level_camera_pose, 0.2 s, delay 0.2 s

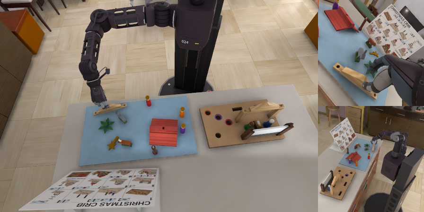R -334 771 453, 0 100 0, 26 0 -97, 29, tips 13 18 104, 20 60 105, 5 60 105, -8 34 56, -18 32 50. Base. Camera 1597, -6 87 48, 100 7 0
R416693363500600500526500403029t500500500i500500500m500500500r500500500l500500500 B500500500

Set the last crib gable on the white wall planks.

R416697363
